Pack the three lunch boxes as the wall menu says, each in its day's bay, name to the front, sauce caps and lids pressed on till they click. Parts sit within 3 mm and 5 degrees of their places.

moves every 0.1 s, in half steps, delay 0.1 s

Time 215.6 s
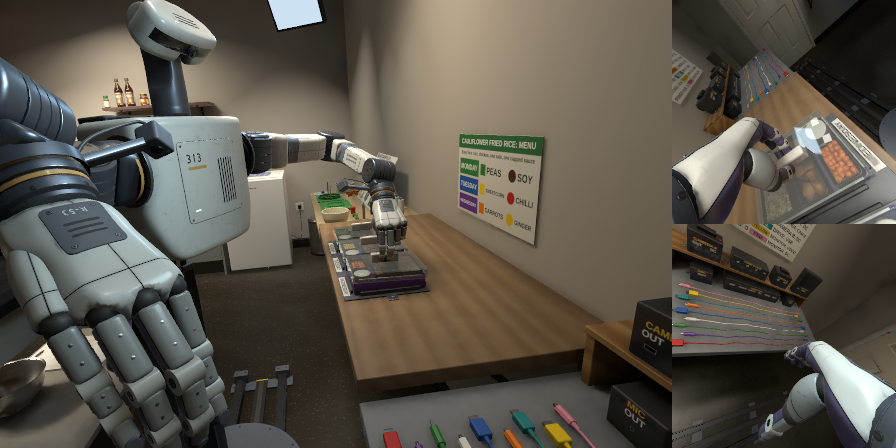C516 R466540305500600500583500445096t515488623i521606624m504606625r487607622l472604602e363505310 L526578460500600498492502600011t515465624i523439625m506440625r490457556l478458551e495514559

hold
hold
hold
L500508500
L500516500
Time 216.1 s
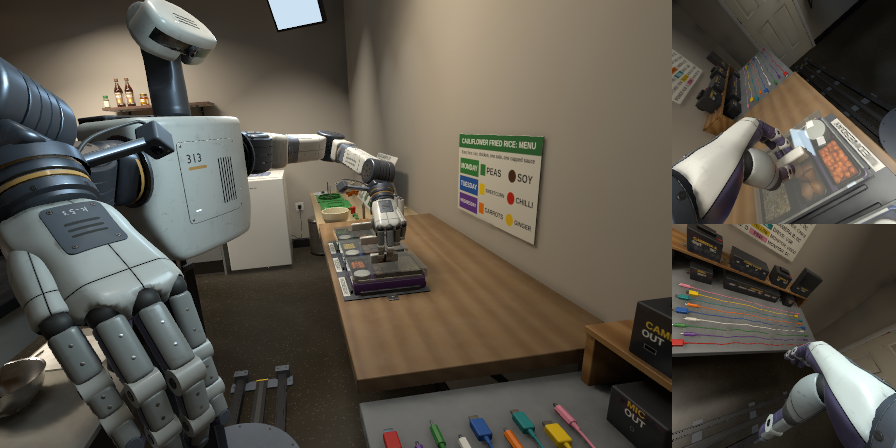C516 R466540305500600500583500445096t515488623i521606624m504606625r487607622l472604602e363505310 L526578460500600498491502600011t514465625i524439625m506439625r490457556l478458551e495514559

L499524502
L499530502
Lt503482494
hold
L501512503
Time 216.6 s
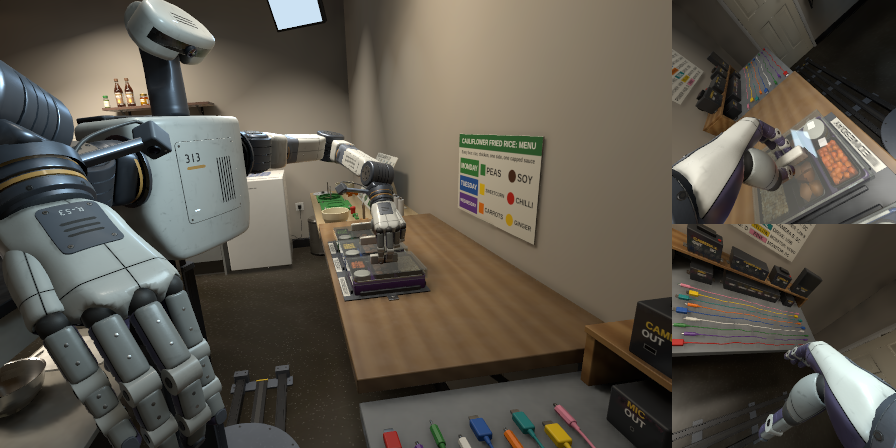C516 R466540305501600500583499445096t515488623i521606624m504606625r487607622l472604602e363505310 L526579460501600497491503600010t514466625i524440625m506441624r490457556l478458551e495514559

L501498503
L501490503
L499482502
L500482500
L498488499
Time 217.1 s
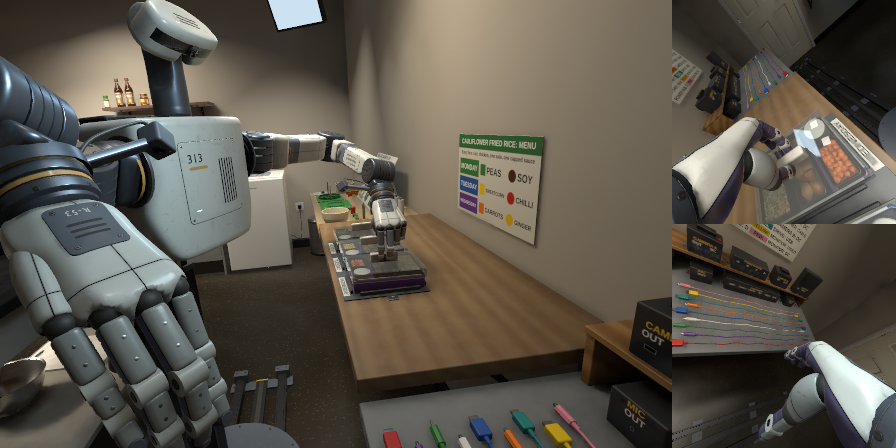C516 R466540305500600500583500445096t515488623i521606624m504606625r487607622l472604602e363506310 L526577460500600498491502600011t515466625i524439625m506440625r490457556l478458551e494514559

hold
hold
hold
hold
hold
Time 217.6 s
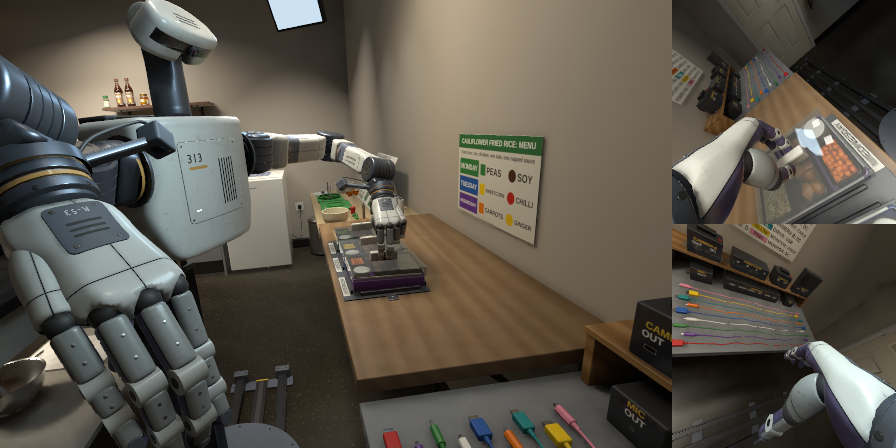C516 R466540305500600500583500445096t515488623i521606624m504606625r487607622l472604602e363505310 L526577460500600498491502600011t515466625i524439625m506440625r490457556l478458551e494514559

hold
L500500500
L500504500
L498508499
L498506499
L500502500
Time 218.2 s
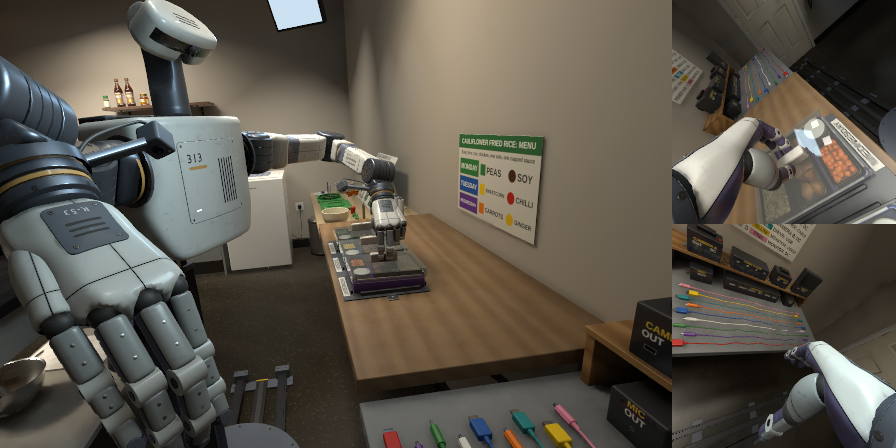C516 R466540305500600500583500445096t515488623i521606624m504606625r487607622l472604602e363505310 L526579460500600498492502600011t515466625i524439625m506440625r490457556l478458551e495514559

L500496500t501482493m500509496
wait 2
L500498500t501486496i499506498m499507497
Lt500495499i499502499m500502499
Lt500501500i500499500m500499500
L500494500t500503500i500496500m500497500
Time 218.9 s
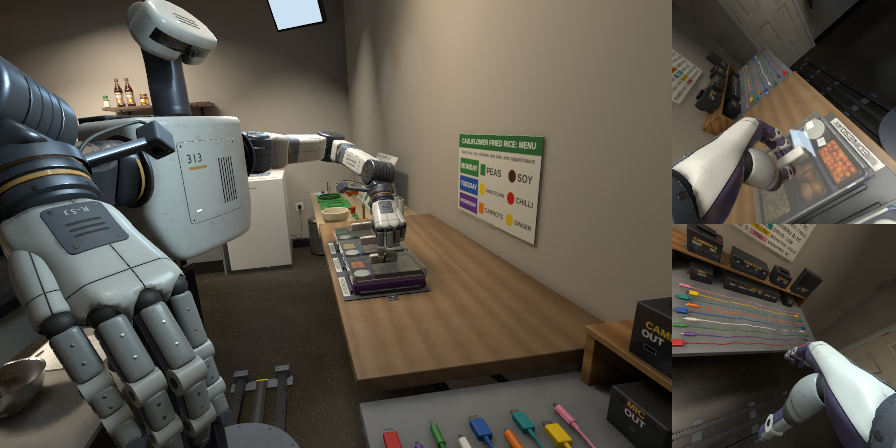C516 R466540305500600500583500445096t515488623i521606624m504606625r487607622l472604602e363505310 L526579460500600498491502600012t515466625i524439625m506440625r490457556l478458551e495514559

L500484500t500505500i500495500m500495500
L499470502t500512499i500489500m500488500r500502503l500502504
L498452503t500510499i500493500m500491500r500501503l500501503
L495432507t500506499m500495500r500502506l501502506
L488416521t500501500r500501504
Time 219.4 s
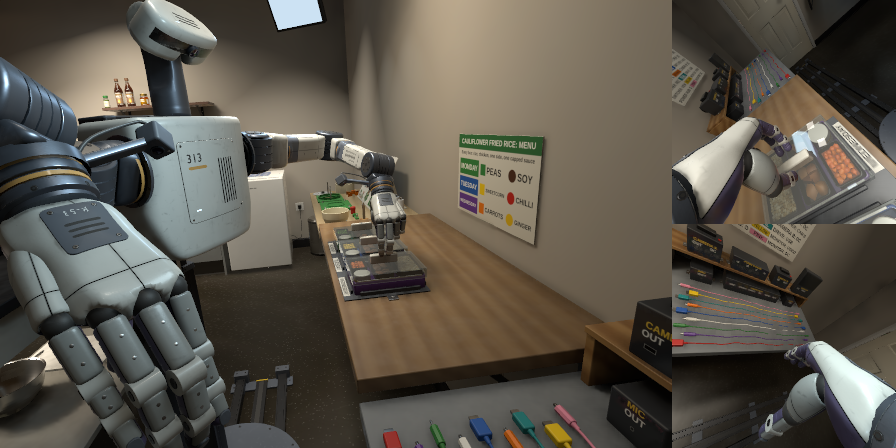C516 R466540305500600500583500445096t515488623i521606624m504606625r487607622l472604602e363505310 L526570461500600498491502600034t515478624i524429625m507429625r490458559l478460554e493513560

L481408538l500500503
L471416556r500500502l500500502
L467432565r500500502l500500502
L470454557
L480472540r500500502
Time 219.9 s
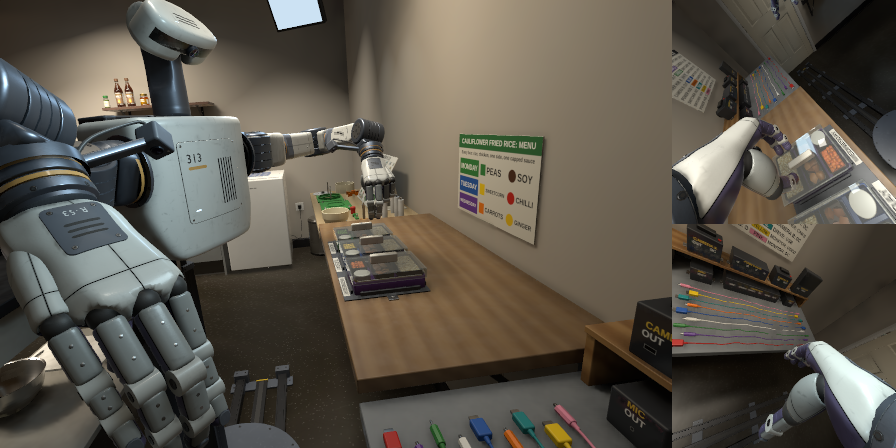C516 R466540305501600500583500445096t515488623i521606624m504606625r487607622l472604602e363505310 L520551471501600498491502600034t515478624i524429625m507429625r490459563l478460558e480510567

L491488520
Ll501500501
Lr500501501
hold
hold
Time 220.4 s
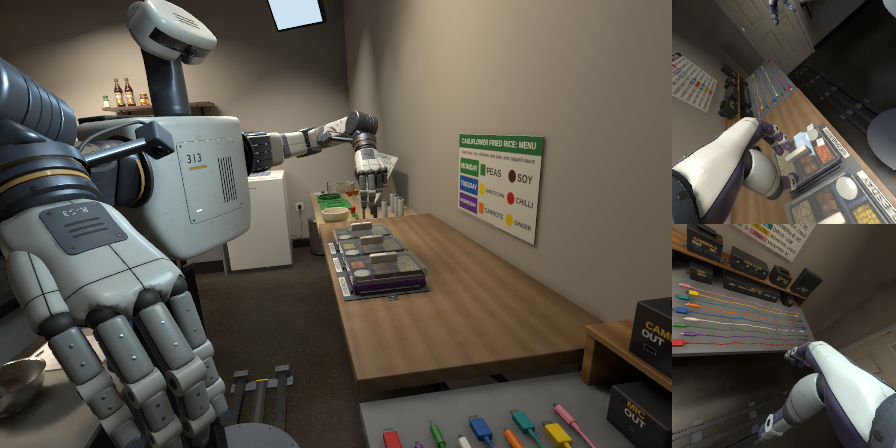C516 R466540305500600500583500445096t515488623i521606624m504606625r487607622l472604602e363505310 L518547477500600498491502600034t515478624i524429625m507429625r490459565l479461560e474510570

hold
hold
hold
hold
hold
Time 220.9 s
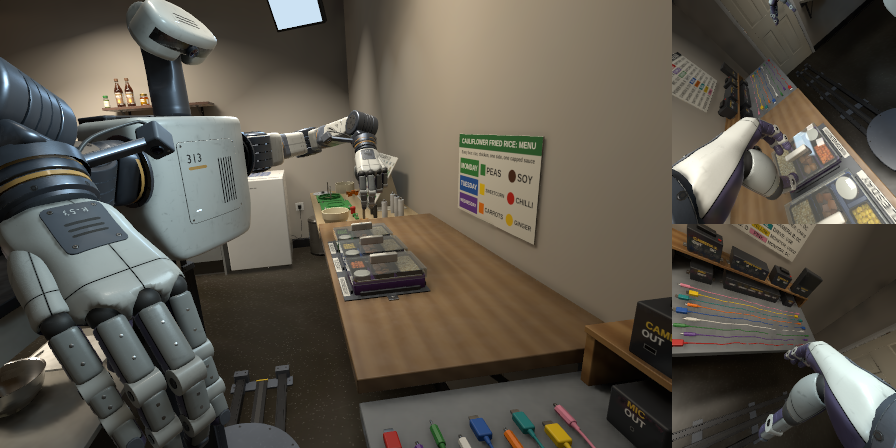C516 R466540305500600500583500445096t515488623i521606624m504606625r487607622l472604602e363505310 L518547477500600498491502600034t515478624i524429625m507429625r490460566l479461560e474510570

hold
hold
hold
hold
hold
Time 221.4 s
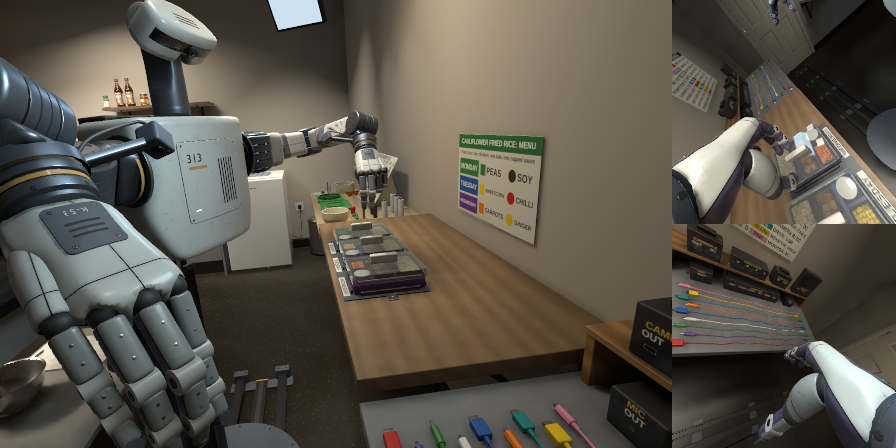C516 R466540305500600500583500445096t515488623i521606624m504606625r487607622l472604602e363505310 L518547477500600498491502600034t515478624i524429625m507429625r490460566l479461560e474510570

done
